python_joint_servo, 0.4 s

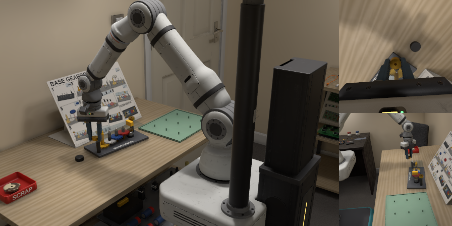R joints -4 39 101 0 41 -119, 607 38 859, 0 0 -100, 83 55 0, 25. Torso joints 480. Base. Camera -466 941 1511, 57 -73 -37, -79 -61 0
arm.servo_j([-0.072, 0.675, 1.760, -0.005, 0.710, -2.078])
arm.gripper.move(0.025)
torso.move(0.480)
base.move(0.000, 0.000, 0.000)

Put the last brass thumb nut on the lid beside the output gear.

arm.servo_j([-0.024, 0.654, 1.729, 0.004, 0.764, -2.811])
arm.gripper.move(0.000)
